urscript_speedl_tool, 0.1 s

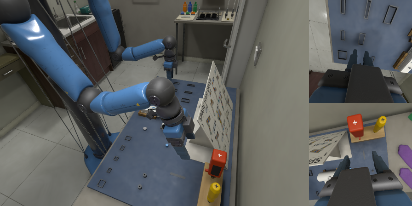R 71 484 314, 34 93 -12, -35 1 -94, 70. L 52 613 899, 0 100 0, -36 0 -93, 22. Base. Camera 1566, -5 68 74, 100 8 0

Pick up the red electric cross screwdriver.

speedl(in_tool([0.197, 0.003, 0.027, 0.01, 0.07, 0.00]), a=5) # right
rq_move(65) # right
speedl(in_tool([0.000, 0.000, 0.000, 0.00, 0.00, 0.00]), a=5) # left
rq_move(195) # left
set_base([0.000, 0.000, 0.00])
